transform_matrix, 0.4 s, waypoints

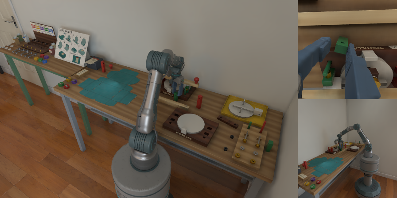R 565 149 70, -1 0 -100, 18 98 0, 37. Base. Camera -508 -497 987, 60 50 -62, 63 -78 -2
matrix: -0.983 0.185 -0.006 0.565 0.185 0.983 0.003 0.149 0.006 0.002 -1.000 0.070; gripper: 0.037
base: 0.000 0.000 0.000

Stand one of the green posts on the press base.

matrix: -0.983 0.185 -0.005 0.564 0.185 0.983 0.003 0.146 0.006 0.002 -1.000 0.054; gripper: 0.038
